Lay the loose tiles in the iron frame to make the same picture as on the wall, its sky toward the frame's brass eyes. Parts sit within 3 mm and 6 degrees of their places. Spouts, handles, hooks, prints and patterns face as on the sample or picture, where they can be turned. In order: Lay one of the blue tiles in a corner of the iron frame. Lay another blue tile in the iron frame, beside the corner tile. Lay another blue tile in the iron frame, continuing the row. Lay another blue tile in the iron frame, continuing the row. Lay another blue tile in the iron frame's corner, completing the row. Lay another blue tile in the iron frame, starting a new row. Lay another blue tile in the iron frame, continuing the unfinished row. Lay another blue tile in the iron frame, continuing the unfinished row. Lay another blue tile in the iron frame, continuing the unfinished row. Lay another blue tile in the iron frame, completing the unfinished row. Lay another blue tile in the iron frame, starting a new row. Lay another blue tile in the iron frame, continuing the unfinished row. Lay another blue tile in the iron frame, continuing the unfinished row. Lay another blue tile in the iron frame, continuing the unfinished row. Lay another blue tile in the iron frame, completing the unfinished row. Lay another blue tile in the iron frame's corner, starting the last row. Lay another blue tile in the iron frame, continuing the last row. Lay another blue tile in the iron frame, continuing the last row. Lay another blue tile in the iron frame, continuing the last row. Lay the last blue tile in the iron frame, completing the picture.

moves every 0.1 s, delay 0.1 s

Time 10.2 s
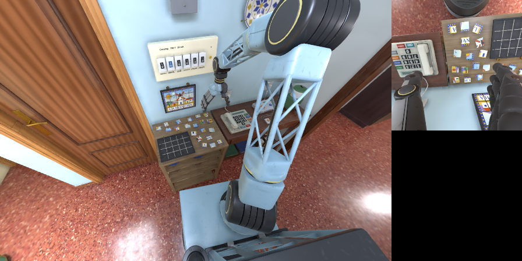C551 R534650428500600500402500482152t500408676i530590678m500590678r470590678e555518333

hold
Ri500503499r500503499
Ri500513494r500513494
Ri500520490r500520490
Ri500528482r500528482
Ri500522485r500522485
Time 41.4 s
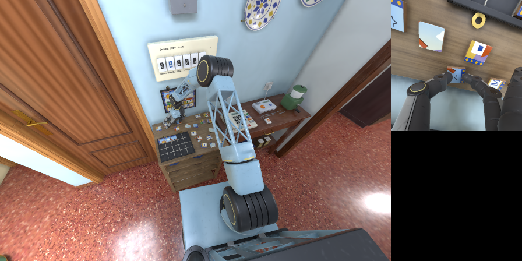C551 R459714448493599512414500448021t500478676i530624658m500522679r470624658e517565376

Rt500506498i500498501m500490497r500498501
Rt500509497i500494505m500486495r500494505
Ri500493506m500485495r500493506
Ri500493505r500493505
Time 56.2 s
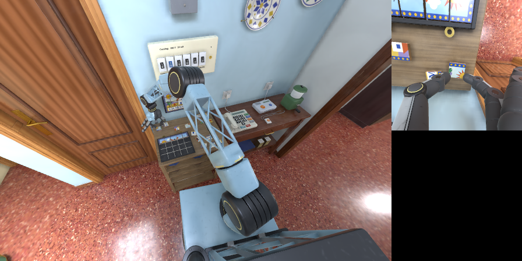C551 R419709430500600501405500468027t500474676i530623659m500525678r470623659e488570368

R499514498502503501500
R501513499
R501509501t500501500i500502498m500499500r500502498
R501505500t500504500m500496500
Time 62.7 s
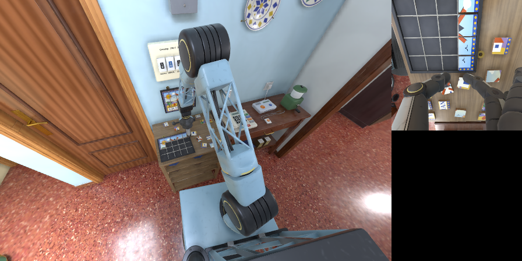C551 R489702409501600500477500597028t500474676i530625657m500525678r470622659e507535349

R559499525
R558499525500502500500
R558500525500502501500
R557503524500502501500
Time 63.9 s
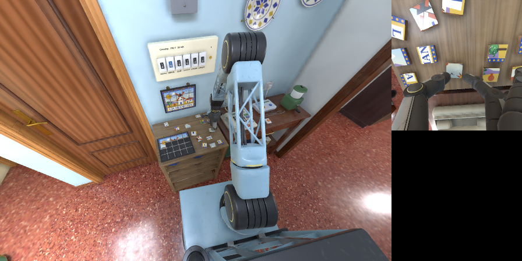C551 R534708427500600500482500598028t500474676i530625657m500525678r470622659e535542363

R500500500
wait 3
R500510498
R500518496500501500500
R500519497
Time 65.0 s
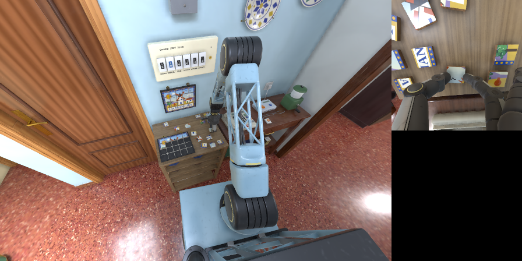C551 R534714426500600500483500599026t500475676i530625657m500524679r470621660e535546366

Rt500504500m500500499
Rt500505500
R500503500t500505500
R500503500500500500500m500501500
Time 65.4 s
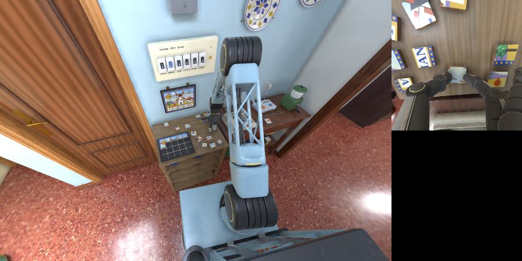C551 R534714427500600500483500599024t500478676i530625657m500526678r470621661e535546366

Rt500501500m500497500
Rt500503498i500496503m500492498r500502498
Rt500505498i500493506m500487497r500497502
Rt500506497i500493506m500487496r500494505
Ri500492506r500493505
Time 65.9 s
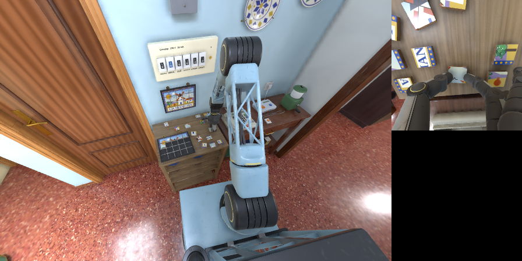C551 R534714427500600500483500599022t500480675i530620661m500525678r470617664e535546366

Ri500492506r500495504
R500502500i500492506r500496503
R500501499i500492505r500494504
R500499500i500492505r500497502
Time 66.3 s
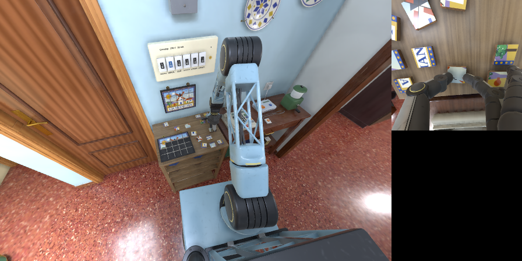C551 R534714427500600500483500599022t500479675i530612667m500525678r470611668e535546366

R500496500i500492505
R499491500500499500500i500492505r500499501
R494483497500496500500
R486477494500492500500
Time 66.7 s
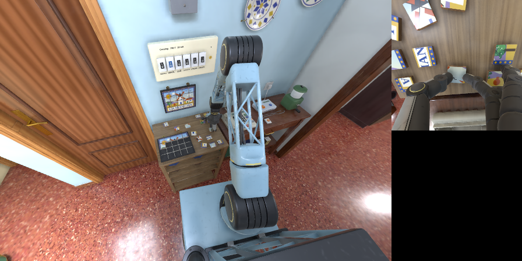C551 R533712426500600500482500598022t500479675i530602673m500524678r470607671e535544364

R474476489500486500500r500501500
R462481483500480500500
R451487479500474500500
R445492476500470500500
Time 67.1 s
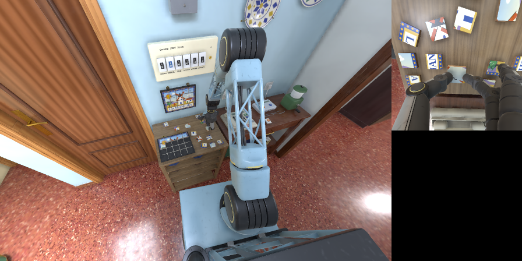C551 R522703421500600500461500592022t500479675i530600675m500524678r470607671e530537358

R442495476500468500500
R441499474499467500500
R441500475499468500500
R441500475500468500500
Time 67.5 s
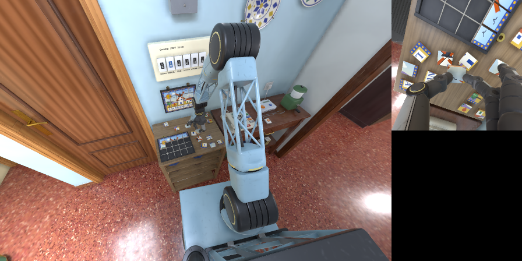C551 R499702412500600500425500566022t500479675i530600675m500524678r470607671e521535354

R441499474500468501500
R441499474500468501500
R443500475500468500500
R442501475500468500500
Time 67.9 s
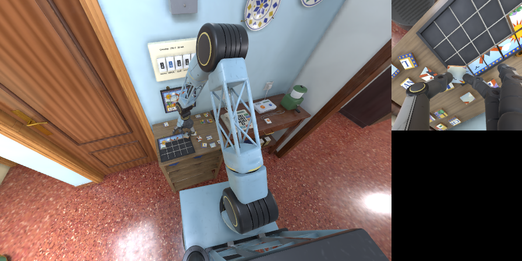C551 R475702402500600500404500527022t500479675i530600675m500524678r470607671e512536352

R443502475500468500500
R446504476500470501500
R455506481500475501500
R467509485500482501500
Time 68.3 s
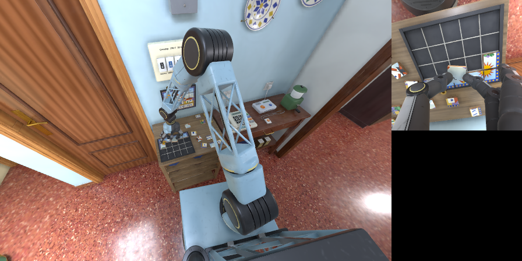C551 R453703392500600500401500484022t500479675i530599675m500524678r470607671e503539351

R480510491500489500500
R490510495500494500500
R495506498
R499503499
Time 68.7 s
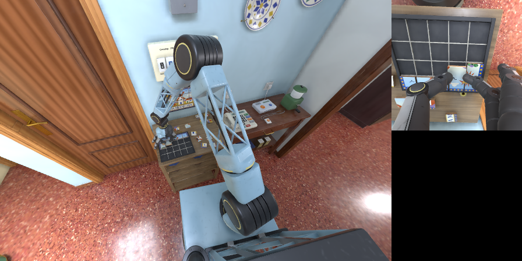C551 R445707389501600500405501469022t500479675i530599675m500524678r470607671e499542353

hold
R501500500
hold
hold
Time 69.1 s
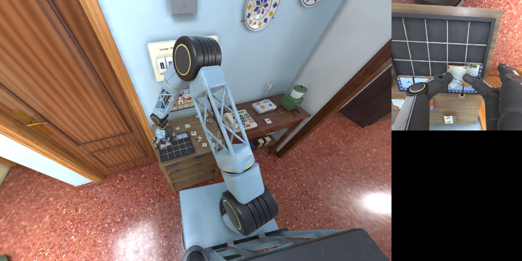C551 R445707389500600500405500469022t500479675i530599675m500524678r470607671e499542353

R500500500
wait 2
R501505500
R501509500500499500500
R501511500
R501508500
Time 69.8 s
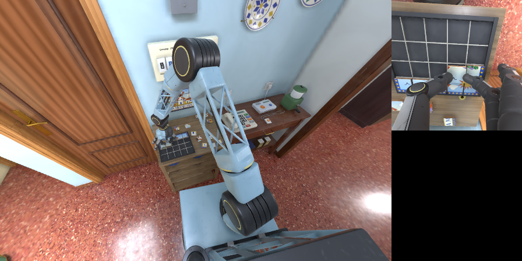C551 R445710389500600500405500468022t500479675i530599675m500524678r470607671e498544354

R501506499t500503499i500506496m500492498r500505496
Rt500498500i500517489m500496499r500513490
R500501500t500495501i500519488m500500501r500512491
R500499500t500495501i500516489r500512491
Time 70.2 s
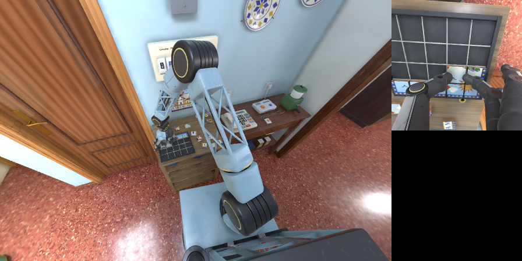C551 R445712388500600500405500469022t500477675i530613667m500523677r470612667e497545355

R500495500i500512490m500502501
R501490500m500501500
R507484502r500505496
R516482504500498500500r500505496
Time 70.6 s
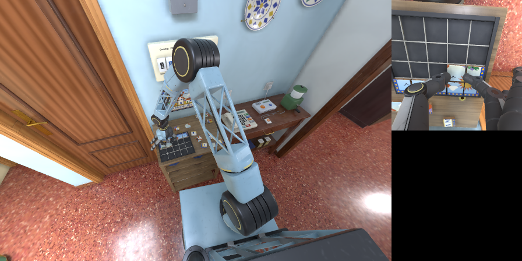C551 R446708389500600500405500468027t500474676i530624657m500524678r470619662e499543353

R530482508500496500500r500505496
R542486511499494500500r500504497
R554490514499493500500
R562494516500492500500
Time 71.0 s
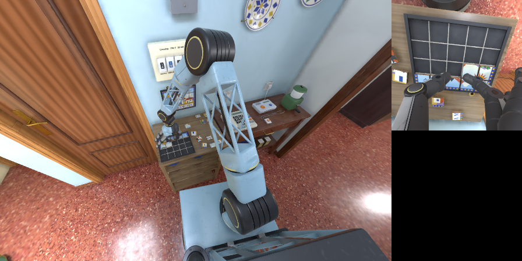C551 R464702393500600500408500460027t500474676i530625657m500525678r470624658e512537353

R566497516500492500500
R566499516500492500500
R565503517500492500500
R562505516500492500500
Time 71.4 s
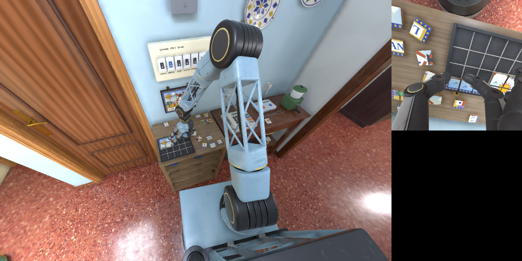C551 R487702399500600500413500451027t500474676i530625657m500525678r470624658e531535355

R551508513500493500500
R538510509500495499500
R523512505
R512511503500499499500
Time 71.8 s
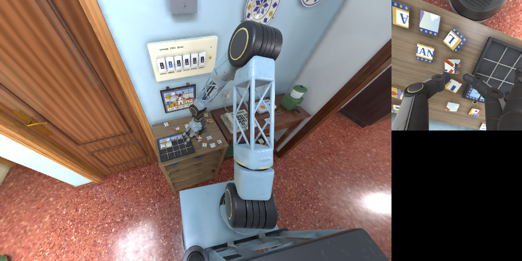C551 R504706403500600500417500445028t500474676i530625657m500525678r470624658e542537358

R505508502
hold
hold
hold
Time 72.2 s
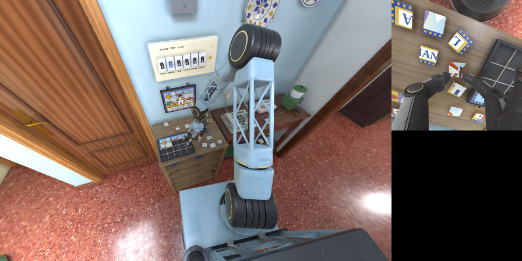C551 R505708403500600500417500444028t500474676i530625657m500525678r470624658e542538360

R501510498
R501519497500499500500
R501520497
R500512500t500502500m500498500
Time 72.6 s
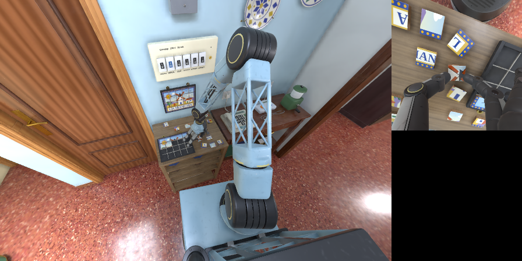C551 R506714402500600500417500444028t500474676i530625657m500525678r470624658e540541362

R501505500t500505500m500495500
hold
Rt500506500
Rt500506500m500495500
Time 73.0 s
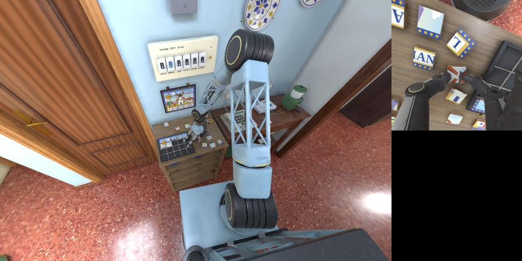C551 R505714403500600500417500444025t500476677i530625657m500524678r470624658e540542363

Rt500507500m500494500
hold
Rt500504499m500493499
Rm500492499
hold
Rt500502499
Rm500496498
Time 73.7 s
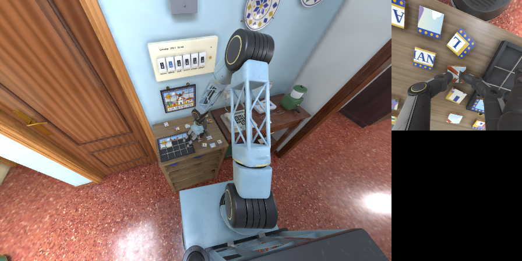C551 R505714403500600500418500443021t500479677i530625657m500524679r470624658e540542363

Rt500506498i500498502m500492497r500500499
Rt500509497i500494505m500487495r500496503
Rt500510497i500493506m500484495r500492506
Ri500492506r500492506
R500503499i500492506r500495504
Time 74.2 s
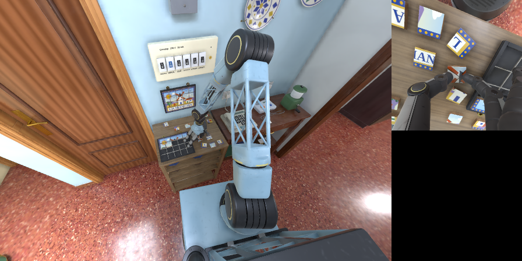C551 R506714403500600500417500444021t500479676i530619661m500524678r470614666e540542363

R500502499i500492506r500498502
R500501500i500492505
R500498500i500492505r500499500
R500493500500501500500i500492505r500499501
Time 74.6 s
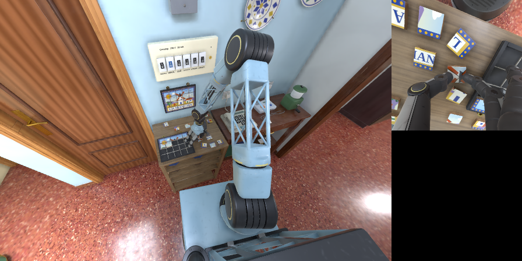C551 R506714403500600500417500444021t500479676i530610668m500524679r470609670e540541363

R496484499500505500500i500492505r500497502
R490476497500511500500i500492505r500495503
R480476496500521500500i500492504r500498501
R471481494500530500500i500494503r500499501
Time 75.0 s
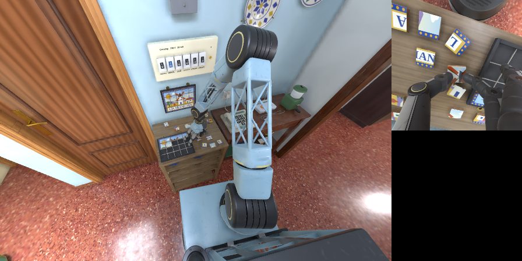C551 R503707402500600500412500452021t500479677i530601674m500523679r470605672e538536357

R463487493500539500500r500498501
R458491492499545500500
R456495491499547500500i500498501r500500499
R456499491500547500500r500499500
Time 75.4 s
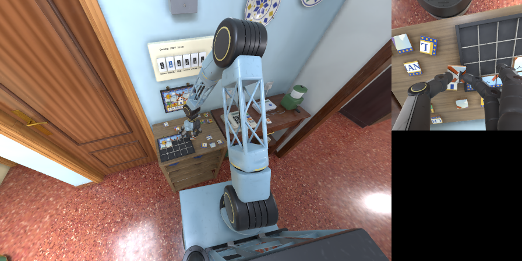C551 R488702399500600500400500506021t500479677i530596676m500523679r470603673e521533352

R456500491500547500500r500497501
R456500491500547500500r500494503e449503482
R458502492500546500500
R459504492500544500500r500495502
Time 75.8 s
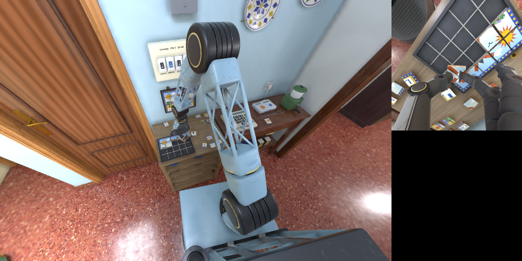C551 R470702396500600500425500566021t500479677i530595676m500523679r470600674e501534345

R467507492500537500500
R476509495500527500500
R486510496500517500500
R492510498501509500500
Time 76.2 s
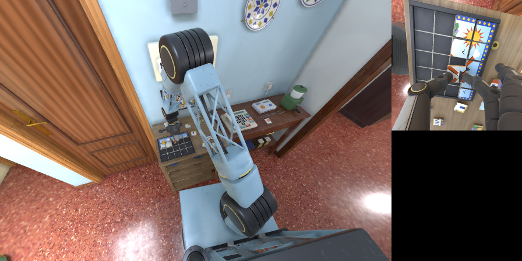C551 R458705394500600500463500593021t500479677i530595676m500523679r470595676e489538342

R497506499501504500500
R499503500
hold
hold
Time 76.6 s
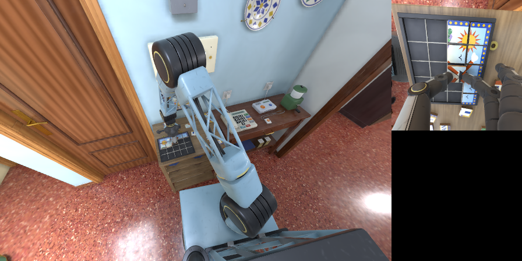C551 R457707393500600500469500595021t500479677i530595676m500523679r470595676e487539342

hold
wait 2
R501505499
R501509498
R501511498
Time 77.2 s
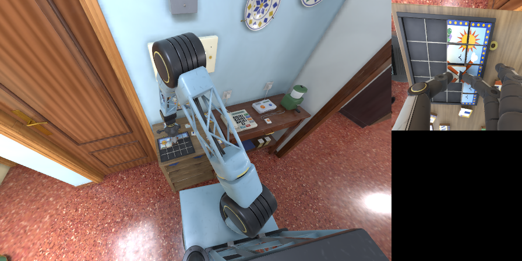C551 R457708393500600500469500595021t500479677i530595676m500523679r470595676e486540343

R500508499m500485495r500499500
R500505500t500506497i500508496m500488496r500507497
R500503501t500499499i500517491m500495498r500520489
Rt500495499i500528482m500500499r500522487
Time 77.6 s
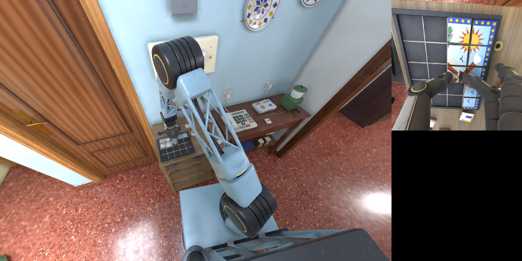C551 R457712393500600500469500595021t500479676i530598675m500523679r470598675e486542344

R500500500t500494499m500501499r500522484
R500495499i500514489m500502500
R500490500500501500500t500497500
R503484505500506500500
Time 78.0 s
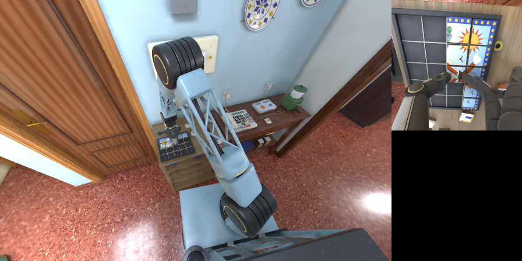C551 R457711393500600500469500595027t500474675i530623659m500524678r470622659e486540343

R507482512499512500500
R512483523499521500500
R518487533500530500500r500501500
R522491542500539500500
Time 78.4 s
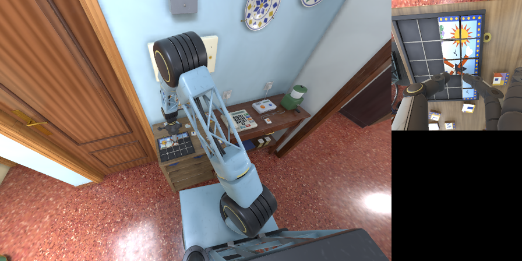C551 R461703401500600500496500600028t500473676i530624658m500524678r470625657e488538342

R525495547500545500500
R527498551500548500500
R527500551500548500500
R527502549500547500500
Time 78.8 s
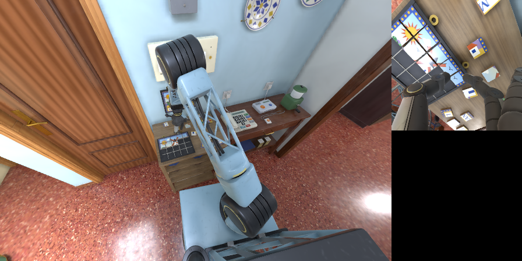C551 R470702418500600499550501586028t500473676i530624658m500524678r470625657e487545348

R525504546501544499500
R520508538501537499500
R515511529501528500500
R510512518501517500500
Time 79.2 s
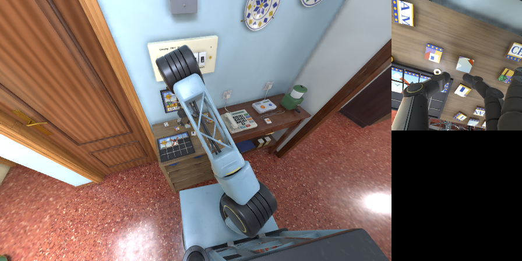C551 R479704435500600499589500545028t500473676i530624657m500524678r470625657e484554354

R506511510501509500500
R501507503
R501503501
R501501500500500500500
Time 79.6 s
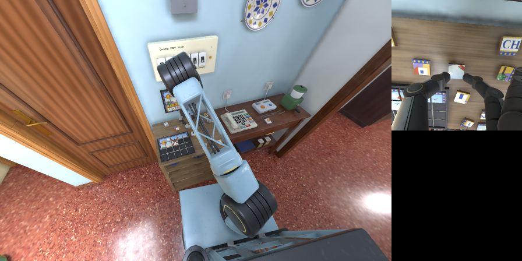C551 R482708439500600500594500534028t500473676i530624657m500524678r470625657e484557357

hold
hold
hold
R500509498
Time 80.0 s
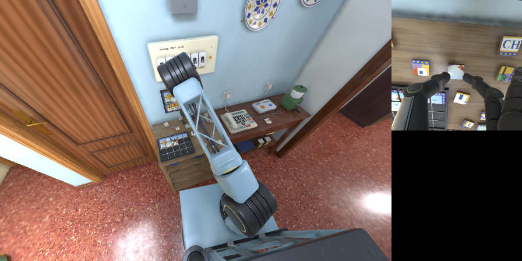C551 R482708439500600500594500534028t500473676i530624657m500524678r470625657e484557357

R501518497500501500500
R501519497
R500511499t500501500m500498500
R500505500t500504500m500495500
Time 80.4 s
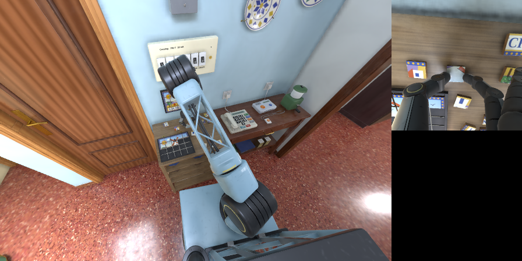C551 R482714438500600500594500533028t500473675i530624657m500524678r470625657e483561359

R500503500m500499500
hold
Rt500505500
hold
